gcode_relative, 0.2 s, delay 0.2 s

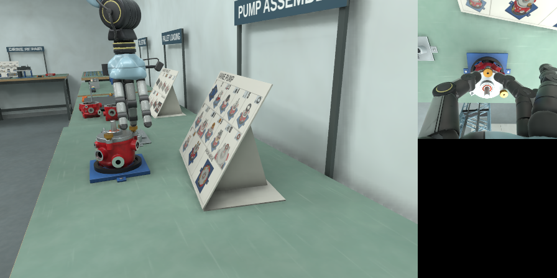R 604 -178 153, 1 0 -100, -12 -99 0, 26, tips 0 -25 175, 30 112 167, 0 24 178, -30 114 165. Base. Camera 437 -1064 338, 40 87 -28, 90 -42 -2

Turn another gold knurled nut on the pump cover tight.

G91 G1 X0.0 Y0.0 Z0.0 A0.0 B0.0 C0.0 S9.6
M100 (thumb) 0.0 5.2 -0.1
M100 (index) 0.0 1.2 -1.1
M100 (middle) 0.0 -5.1 0.1
M100 (ring) 0.0 1.4 -1.4
